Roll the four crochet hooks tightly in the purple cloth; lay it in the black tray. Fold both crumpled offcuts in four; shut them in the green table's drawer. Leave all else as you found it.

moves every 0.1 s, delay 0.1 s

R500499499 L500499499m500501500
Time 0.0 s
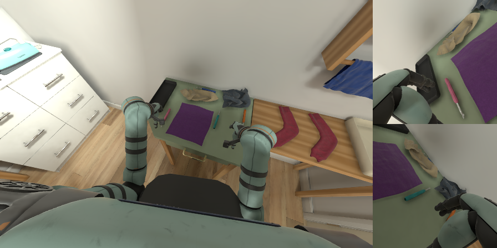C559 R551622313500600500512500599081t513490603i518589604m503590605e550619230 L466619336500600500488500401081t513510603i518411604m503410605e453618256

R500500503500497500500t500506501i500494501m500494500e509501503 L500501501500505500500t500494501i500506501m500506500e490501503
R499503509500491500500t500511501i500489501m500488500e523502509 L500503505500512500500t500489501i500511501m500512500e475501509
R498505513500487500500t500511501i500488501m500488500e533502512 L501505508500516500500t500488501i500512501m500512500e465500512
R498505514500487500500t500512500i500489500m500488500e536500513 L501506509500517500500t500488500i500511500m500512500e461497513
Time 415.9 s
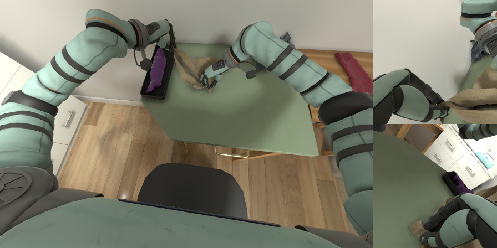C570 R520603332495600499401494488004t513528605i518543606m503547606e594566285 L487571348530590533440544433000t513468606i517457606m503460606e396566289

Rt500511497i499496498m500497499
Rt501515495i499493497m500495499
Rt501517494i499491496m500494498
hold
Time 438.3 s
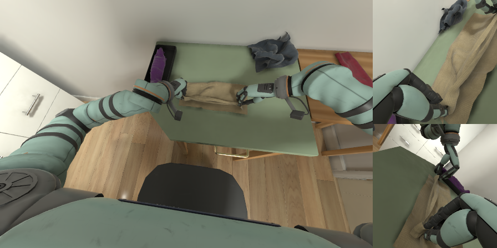C570 R549600310483598505407482531000t511534604i518544606m504545605e627563249 L493601319508599515453517413000t513468605i517457606m503461606e408586285

hold
hold
R501501498 L499500498
R502503496 L498502496
R502503495 L498503495
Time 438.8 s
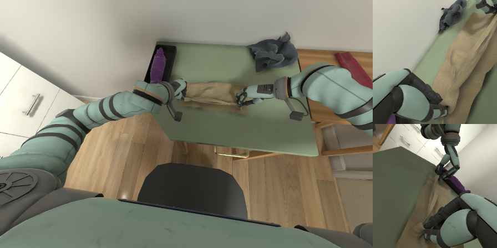C570 R549601310483598505407482531000t511534604i518544606m504545605e627564248 L493601319508599515453517413000t513468605i517457606m503461606e408586284

R501502495 L498503496
R501501497
L499500499
hold
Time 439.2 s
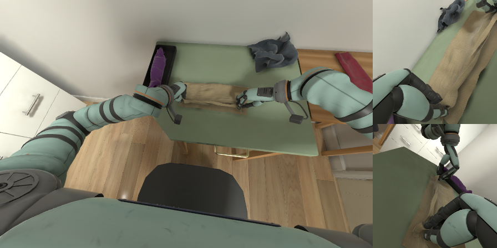C570 R549602308483598505407482531000t511534604i518544606m504545605e628564247 L493603317508598515453517413000t514468605i517457606m503461606e408587283

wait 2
Rt503510496i499490496 Lt500484494
Rt502504498i499497498m500501499 Lt500492497i500503498m500498499
Rt502493500i499509500m500508500 Lt499504499i501491501m500486501
Rt501487500i499513499m500512500 Lt499511499i501487499m500484500
Rt501487501i500513499 Lt499513499i500486499m501486499
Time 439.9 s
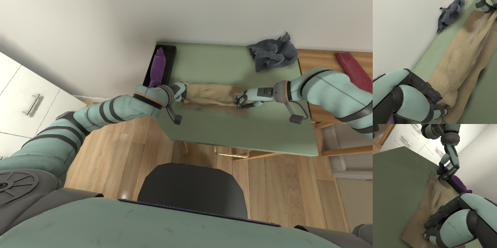C570 R550602308483598505407482531005t513532604i518548606m504550605e628564247 L493603317508599515453517413003t513468605i518453606m503454606e408587283

Ri500508500 Lt500509500i500491499m501492499
R499499499i500503500 Lt500504500i500496500m500496500
Rt500499500
Li500501500
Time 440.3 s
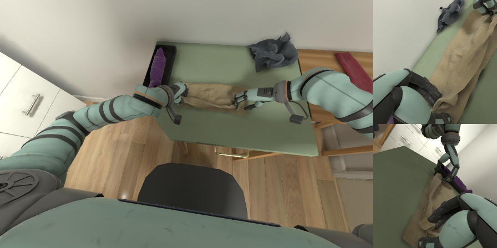C570 R550603308483598505407482531024t513521604i518558605m504558605e628564247 L493603317508599515453517413024t513479604i518442605m504443605e408587283

Li500501500
hold
hold
hold
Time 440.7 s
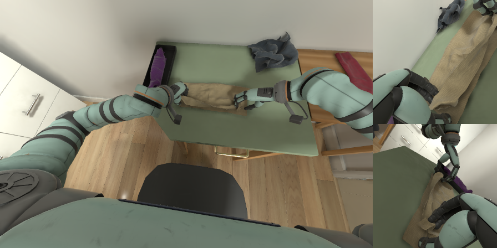C570 R550603308483598505407482531024t513521604i518558605m504558605e628564247 L493603317508599515453517414024t513479604i518442605m503442605e408587283

hold
L499498499
hold
R500497499 L499497499
R501492498 L499493498
R502488497 L498488497
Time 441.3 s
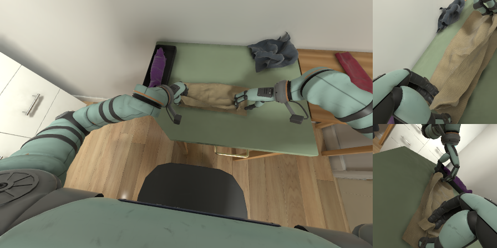C570 R550602308483598505407482531024t513521604i518558605m504558605e628564247 L493602317508599515453517413024t513479604i518443605m503442605e407587283

R502487497 L498486497
R503484497 L498484497
R506477498 L497477498
R509470498 L496470499
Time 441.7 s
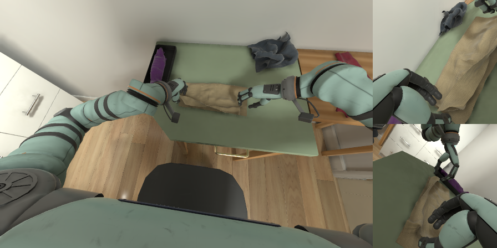C570 R551596307483598505407482531024t513521604i518558605m504558605e630560246 L492596316508599515453517413024t513479604i518443605m503442605e408585285

R510467497 L496468499
R509471497 L497472499
R504484498 L498483499
hold
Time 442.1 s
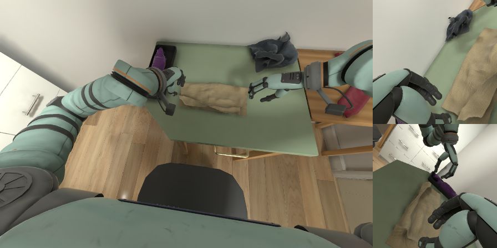C570 R555584307483598505407482531024t513521604i518558605m504558605e632551244 L491584316508599515453517414024t513479604i518443605m503442605e409578291

hold
hold
R500498499
Rt500498500i500502500m500502500 Lt500501500i500498500m500498500
R496502498500499497500t500497500i500503500m500503500 L502501499497500502500t500507500i500493500m500493500
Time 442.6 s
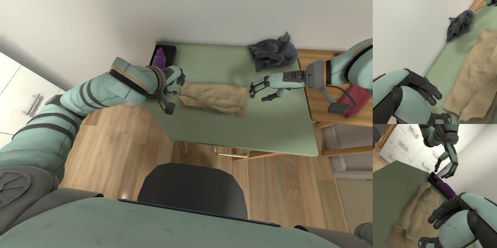C570 R556584307483598505407482531024t513521604i518558605m504558605e632550244 L491584316508599515453517414024t513479604i518442605m503442605e409577292

R490507498499497494500 L505504500492500504500t500512500i500488500m500488500
R487510498498496492500 L506505500490501505500t500516500i500484500m500484500
R487511498498496492500 L506506500489501506500t500517500i500483500m500483500
R487510497498496492500 L506506500489500506500
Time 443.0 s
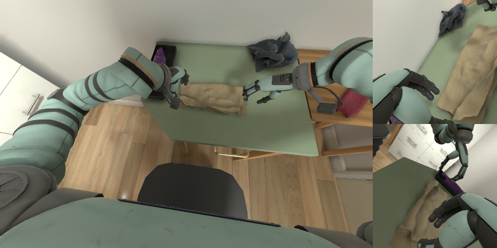C570 R552588306492600502404492528030t513518604i518561605m504561605e630551249 L493586316502600503451504413052t513492605i518428605m503428605e412574295

R487510496497496492500 L507505500489501506500
R487510497498496491500 L507505500489501506500
R487510498498496491500 L506506500490501506500
R491510498 L504508499493500504500
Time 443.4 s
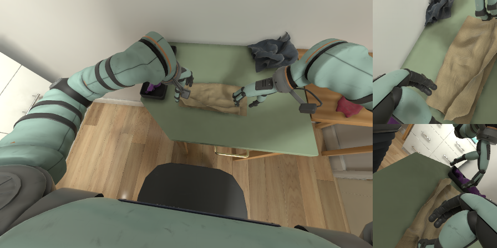C570 R547593305505600499402505522030t513518604i518561605m504561605e626553257 L495589316492599486451484414070t513502604i518419605m503419605e417570300

R495510498499499498500 L502511498497500502500
R498509498 L501513498
R499509498 L500514498
R499510498 L500514498e501518491
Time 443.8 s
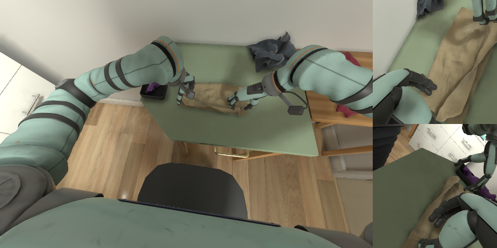C570 R545598304508600497402509520030t513518604i518561605m504561605e624556261 L496595316489598482452479415070t513502604i518419605m503419605e419571301

R499510499 L500513498
R501507499 L498509495
R505503498 L496503489500501500500
R507500497 L495499486500502500500
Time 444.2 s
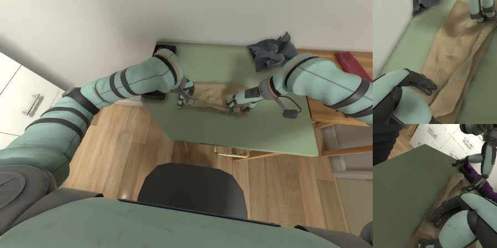C570 R546602304508600497402509520030t513518604i518561605m504561605e623559260 L496600314489598482451479415070t513502604i518419605m503419605e419576297

R507499497 L495499485500503500500
R507499498 L495499487500503500500
R508499498 L494499489500504500500
R508499498 L494499489500505500500
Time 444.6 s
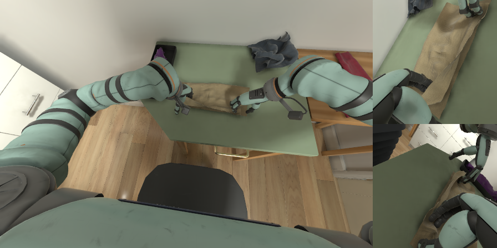C570 R549602303508600498402509520030t513518604i518561605m504561605e625558257 L494601309489598482448479417070t513502604i518419605m503419605e416577296

R508499498 L495499489500505500500
R507498498 L495499489500504500500
R507499498 L494499489500504500500e495505494
R508499498 L493499489500505500500
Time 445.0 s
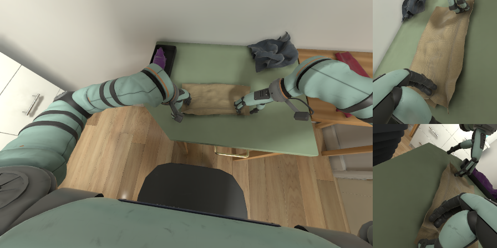C570 R553602303508600498402509520030t513518604i518561605m504561605e627556254 L492601304488598484442479421070t513502604i518419605m503419605e413577295

R507499497 L493499488500506500500
R507498497 L493498488500506500500
R507498498 L493499488499506500500
R507499498 L493499488499506500500
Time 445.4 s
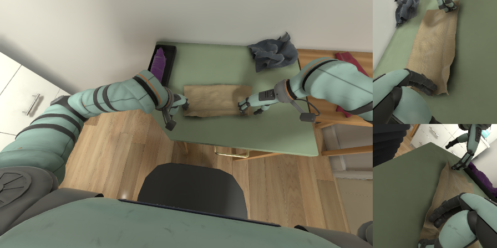C570 R556602302508600498402509520030t513518604i518561605m504561605e629555252 L489601299486598485435479427070t513502604i518419605m503419605e410578292

R507499498 L493499488500506500500
R507494498 L494493490500507500500
R506487498 L497485494500508500500
R505483499 L498480497500509500500e500490507
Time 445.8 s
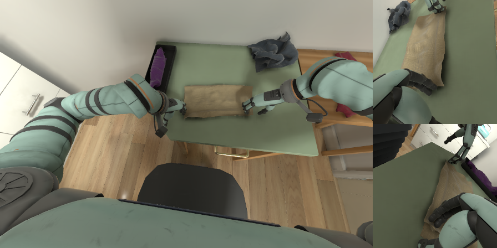C570 R559601302508600498402509520030t513518604i518561605m504561605e630553249 L486599295485598486428479434070t513502604i518419605m503419605e407578290

R505483499 L498480497500509500500
R503487498 L499486498500506500500
hold
L499498499
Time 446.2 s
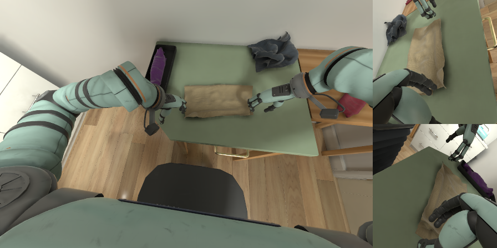C570 R561595301508600498402509520030t513518604i518561605m504561605e631549248 L486593294484598488421479442070t513502604i518419605m503419605e407573293

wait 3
L500498499
R499499500
hold
hold
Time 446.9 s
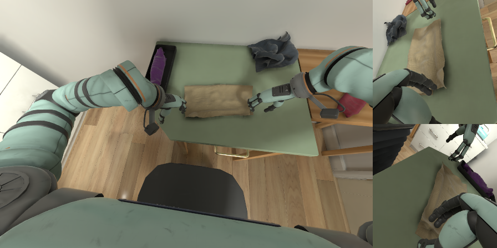C570 R561596302508600498402509520030t513518604i518561605m504561605e631549248 L486592294483598488421479442070t513502604i518419605m503419605e407573293

R489496504501501503500t500501500m500499500 L501499503502503497500t500499500i500501500m500501500
R478493508502502506500t500507500i500494500m500494500 L502498506504506493500t500493500i500507500m500507500
R474493510503503508500t500511500i500489500m500489500 L503498507504507492500t500488500i500512500m500512500
R474493510503503508500t500503500i500498500m500499500 L503498507504507492500t500488500i500512500m500512500
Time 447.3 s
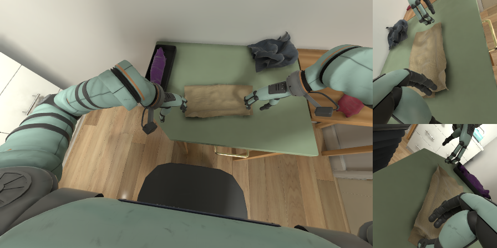C570 R556594304504600499402504521027t513520604i518560605m504559605e630551251 L487592296488599491418485445066t513500605i518421605m503421605e406576291

R474493510502503507500i500499500m500499500 L503498507504507491500t500489500i500512500m500512500
R474493510502503508500t500503500i500496500m500496500 L503498507504506491500t500489500i500512500m500512500
R474493509502503508500t500504499i500496499m500497499 L503498507505506492500t500490500i500512500m500512500
R475493509503503508500t500501500i500498500m500498500 L503498507505507492500t500490500i500513500m500512500e503520482
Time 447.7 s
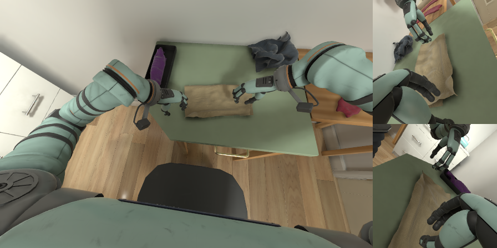C570 R545592308492600502404492526017t513524604i518554605m504554605e626556257 L489592300500600497412499453037t513486605i518437605m503437605e405584283

R475493510503503508500t500499500i500499500 L503499508504507492500t500490500i500506500m500505500
R475494510502502507500t500504499i500497500m500498500 L503499508504507492500t500491500i500506500m500506500
R475498510502502506500t500501500i500499500m500498500 L503498507505506492500t500496500
R475501510503503506500t500501500i500499500m500499500 L503498506505506491500m500501500
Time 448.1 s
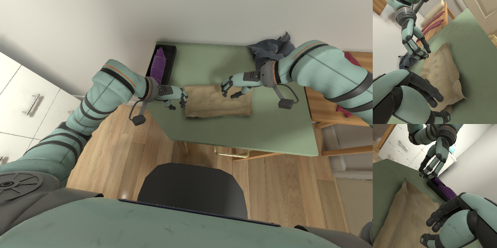C570 R533590313481598505406480529012t513527604i518551605m504552605e621562262 L491592304512599503408512463015t513475605i518448606m503447606e406592276

R476503509503503506500t500505499i500497499m500498499 L504501505503506492500t500495498i500505498m500503499
R476504509503503506500t500499500i500501500m499500500 L504504504502506493500t500498500i500501500m500501500
R476505510503503506500t500503499i500498499m500499499 L503506502502506493500i500499500
R477504510502503506500t500499501i500501501m500500501 L503506502502506493500
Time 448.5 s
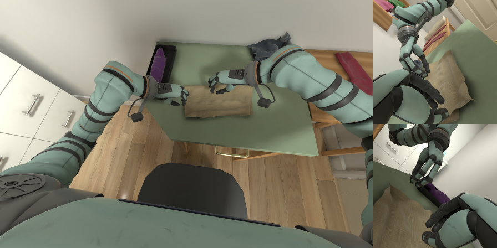C570 R522591318473596509410471532006t513530603i518548605m504550605e614569267 L493593307524597507407525473007t513470604i518452605m503450605e408597270

R477504510502503505500t500501500i500499500m501500500 L504505502502505492500
R476504510503503505500t501505499i500497499m500498500 L503505502502505492500
R476504510503503506500t500499500i500501500m500499500e478521505 L503506502502506493500e509510489
R478504509503503506500t500498501m500500501 L503506503502505494500
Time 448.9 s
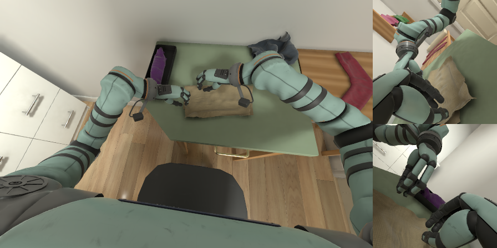C570 R511594323465593513414463535005t513531604i518548605m504550605e606576271 L494596308536593507409537481009t513471605i518450605m503450606e410602264

R486505505i500502501 L503505501501503496500
R495506501m500501500 L502504499
R499507500 L501504499
R500507500 L501504499
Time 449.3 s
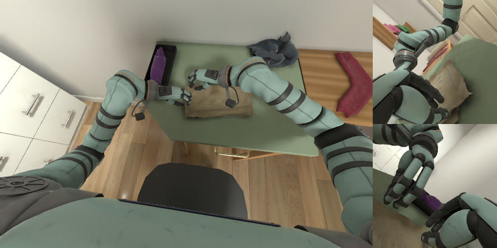C570 R505597326461591517417458536008t513529604i518550605m504550606e601582271 L496599309542591506410542487009t513471605i518450605m503450606e412605260

R499506500 L501504499
R499506500 L500504499
L500502499
R500500499
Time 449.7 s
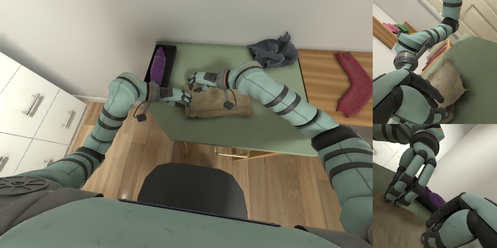C570 R505600326461591517417458536008t513529605i518549605m504550605e600583270 L496601309542591506410542487009t513471605i518450605m503450606e413605259

hold
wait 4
L501498500
hold
L500499499
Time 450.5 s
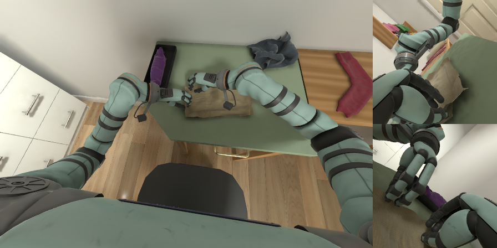C570 R505601326461591517417458536008t513529605i518549605m504550605e600584270 L496601309542591506410542487009t513471605i518450605m503450606e413605259

hold
hold
hold
R500500499 L500500499
R500501498 L500502499
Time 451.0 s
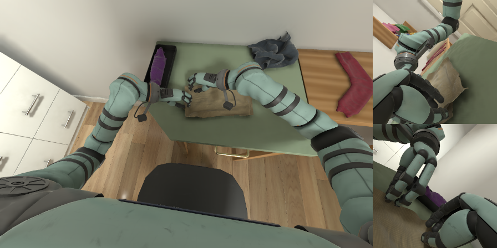C570 R505601326461591517417458536008t513529605i518549605m504550605e600584270 L496601309542591506410542487009t513471605i518450605m503450606e413605259

R500502498 L501503499
R500502498 L501503499
R500501498
R499501499 Lt500501500
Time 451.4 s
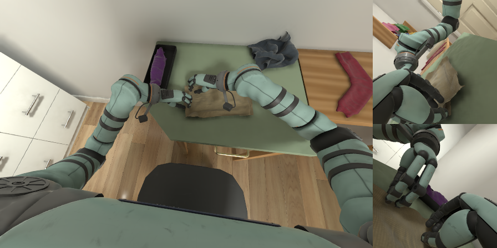C570 R505602326461591517417458536008t513529605i518549605m504550605e600584269 L496603309542591506410542487008t513470604i518450605m503450606e413606258

R499500501
R500499503 Lt500502500
R500499505
R499499505 Lt500503501
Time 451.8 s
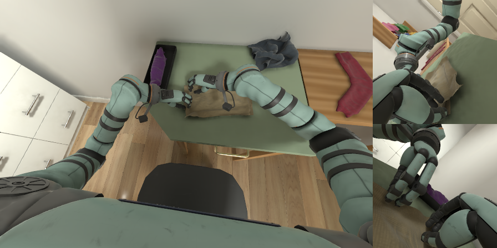C570 R504603327461591517417458536008t513529604i518549605m504550605e599584270 L496603309542591506410542487007t513469604i518450605m503450606e413606258

R499499504t499499500
R499499504
R499499505 Lt500504501
R499499505
